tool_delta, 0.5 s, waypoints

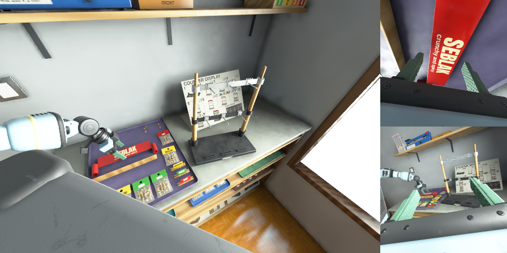R 459 291 95, -70 -18 69, 70 1 71, 101. L -339 543 422, 30 94 16, -46 0 89, 77. Base. Head 21 42. Camera 585, 0 67 74, 100 0 0

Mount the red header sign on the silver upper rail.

R500500500 L498500522500501501500 B500500500
